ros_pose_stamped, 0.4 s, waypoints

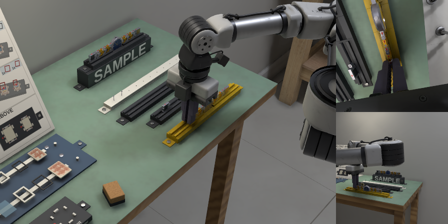R 562 -109 857, 0 -1 -100, -97 24 0, 5. Camera 227 855 1688, 29 -72 -63, -90 -42 7
pose: {position: {x: 0.5621, y: -0.1086, z: 0.8569}, orientation: {x: 0.618, y: -0.786, z: 0.005, w: 0.002}}
gripper: {position: 0.0052}

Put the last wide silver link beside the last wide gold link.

pose: {position: {x: 0.5618, y: -0.1084, z: 0.8569}, orientation: {x: 0.618, y: -0.787, z: 0.005, w: 0.004}}
gripper: {position: 0.0202}
